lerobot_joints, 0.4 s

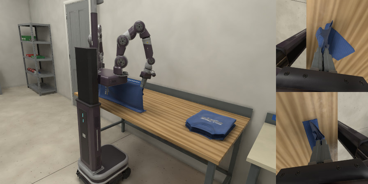R joints 46 4 33 128 0 31 -135, 185 -318 248, -19 19 -96, -98 -1 19, 4. L joints 43 -5 45 120 0 35 -133, 193 311 248, -20 -18 -96, 98 -3 -20, 7. Torso joints 826. Base. Camera -875 -1224 617, 71 64 -29, 68 -73 4
{"right_j1.pos": 45.7, "right_j2.pos": 3.9, "right_j3.pos": 32.5, "right_j4.pos": 128.1, "right_j5.pos": -0.3, "right_j6.pos": 31.0, "right_j7.pos": -135.0, "right_grip.pos": 4, "left_j1.pos": 42.8, "left_j2.pos": -5.1, "left_j3.pos": 45.4, "left_j4.pos": 119.7, "left_j5.pos": 0.0, "left_j6.pos": 35.5, "left_j7.pos": -133.3, "left_grip.pos": 8, "t1.pos": 825.7, "forward.pos": 0.0, "left.pos": 0.0, "turn_left.pos": 0.0}

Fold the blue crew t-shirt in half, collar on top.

{"right_j1.pos": 44.3, "right_j2.pos": 7.8, "right_j3.pos": 34.3, "right_j4.pos": 125.5, "right_j5.pos": -0.3, "right_j6.pos": 28.3, "right_j7.pos": -133.6, "right_grip.pos": 1, "left_j1.pos": 42.1, "left_j2.pos": -2.1, "left_j3.pos": 47.5, "left_j4.pos": 117.9, "left_j5.pos": 0.3, "left_j6.pos": 32.3, "left_j7.pos": -132.8, "left_grip.pos": 7, "t1.pos": 825.7, "forward.pos": -0.1, "left.pos": 0.0, "turn_left.pos": 0.0}
